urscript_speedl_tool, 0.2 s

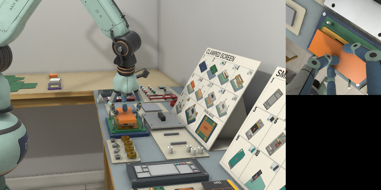R -67 340 1200, -6 94 33, 17 33 -93, 32, tips 0 5 140, 32 11 146, -32 11 146. Base. Camera 410, 0 24 97, 100 1 0

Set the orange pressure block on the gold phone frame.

speedl(in_tool([0.001, 0.011, 0.044, -0.11, -0.03, -0.04]), a=5)
rq_move(223)
set_thumb([0.000, 0.000, 0.000])
set_index([0.000, 0.000, 0.000])
set_middle([0.000, 0.000, 0.000])
set_base([0.000, 0.000, 0.00])
